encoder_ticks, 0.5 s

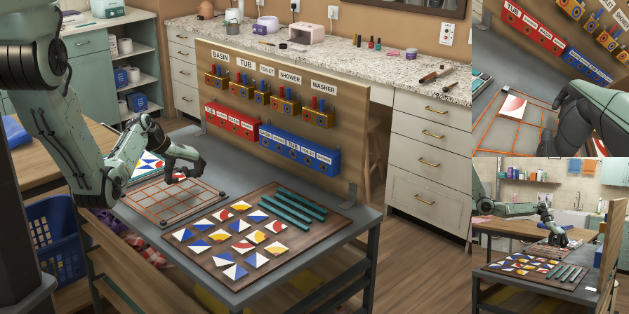R joints -20 20 77 -32 -75 59, 684 115 43, 3 -1 -100, 80 -60 3, 29, tips 22 23 129, 22 89 131, 8 52 89, -14 48 79. Torso joints 767. Base. Camera -563 -786 893, 78 44 -45, 48 -88 -4
1823,2276,2926,1680,1190,2717,29,22,23,129,22,89,131,8,52,89,-14,48,79,767,0,0,2048

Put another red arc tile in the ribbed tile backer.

1878,2210,3024,1633,1050,2854,29,22,22,129,22,90,131,8,52,89,-14,48,80,767,0,0,2048
